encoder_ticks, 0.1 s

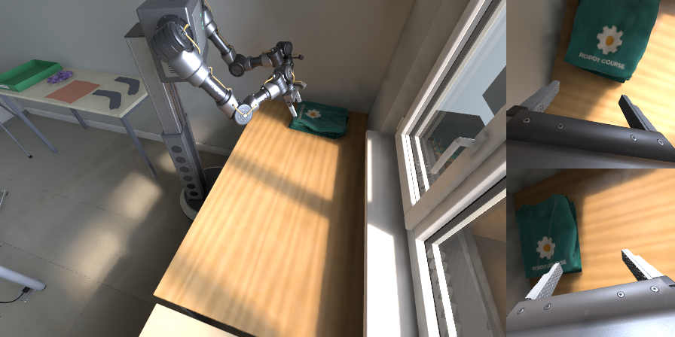R joints 30 -3 -33 85 -28 -92 -97, 588 -37 241, 42 -3 -91, -35 -93 -13, 110. L joints 28 2 -16 87 56 -102 -58, 598 238 240, 27 -8 -96, -32 -95 -1, 110. Torso joints 945. Base. Camera 326 -1112 963, 0 66 -75, 100 -4 -3
2385,2017,1673,3021,1733,996,940,110,2365,2076,1861,3036,2687,887,1391,110,945,0,0,2048

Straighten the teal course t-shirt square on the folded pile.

2386,2017,1673,3018,1733,998,939,110,2367,2074,1863,3032,2687,889,1390,110,945,0,0,2049
